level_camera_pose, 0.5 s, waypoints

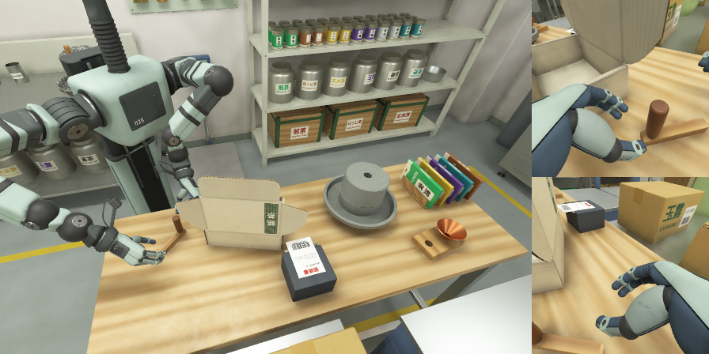R -301 654 405, 42 76 50, 70 9 -71, 38, tips 13 14 104, 20 65 106, 6 65 106, -9 34 55. L -258 682 552, -31 73 -61, -93 -10 35, 42, tips 13 -12 105, 20 -66 105, 5 -67 105, -8 -34 56. Base. Camera 747, 0 68 73, 100 0 0
R425664351542576550570509429038t500500500i500500500m500500500r500500500 L435671388469573439407490535042t500500500i500500500m500500500r500500500 B500500500

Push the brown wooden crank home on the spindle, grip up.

R410648342550576541554509416038r500500499 L428678375470572437406490534034t500496500i500503500m500503499r500500499
